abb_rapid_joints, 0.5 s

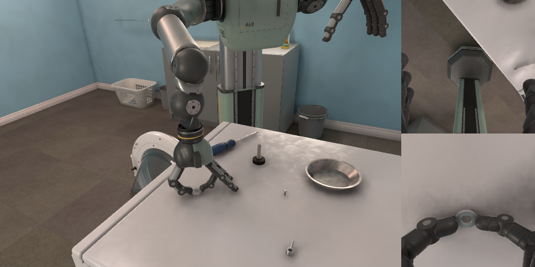R joints 88 33 -107 41 -73 12 10, 678 -416 8, 7 1 -100, -2 100 1, 17, tips 0 -20 129, 23 94 136, 0 15 131, -23 92 138. L joints 137 8 -123 81 -75 49 -114, 555 59 329, 0 0 -100, 0 -100 0, 126, tips 0 76 145, 23 -74 147, 0 -74 147, -23 -74 147. Torso joints 823. Camera 1249 -514 472, -87 18 -46, 23 97 -6
T_ROB_R: MoveAbsJ [88.1,32.8,-107.0,40.9,-72.8,12.0,9.6], vmax, fine, tool0;
T_ROB_R: g_MoveTo 17.3;
T_ROB_R: Set_thumb [0.0,-19.8,129.4];
T_ROB_R: Set_index [23.0,94.1,136.4];
T_ROB_R: Set_middle [0.0,15.2,130.8];
T_ROB_R: Set_ring [-23.0,92.1,137.9];
T_ROB_L: MoveAbsJ [136.7,8.1,-122.7,80.8,-75.0,49.3,-114.3], vmax, fine, tool0;
T_ROB_L: g_MoveTo 126.1;
T_ROB_L: Set_thumb [0.0,75.8,144.9];
T_ROB_L: Set_index [23.0,-74.1,146.5];
T_ROB_L: Set_middle [0.0,-74.1,146.5];
T_ROB_L: Set_ring [-23.0,-74.1,146.5];
Set_torso [823.3];

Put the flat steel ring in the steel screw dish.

T_ROB_R: MoveAbsJ [90.9,33.8,-106.4,42.8,-75.8,11.4,9.8], vmax, fine, tool0;
T_ROB_R: g_MoveTo 2.9;
T_ROB_R: Set_thumb [0.0,-16.1,127.8];
T_ROB_R: Set_index [23.0,91.0,139.0];
T_ROB_R: Set_middle [0.0,9.6,128.4];
T_ROB_R: Set_ring [-23.0,91.6,138.5];
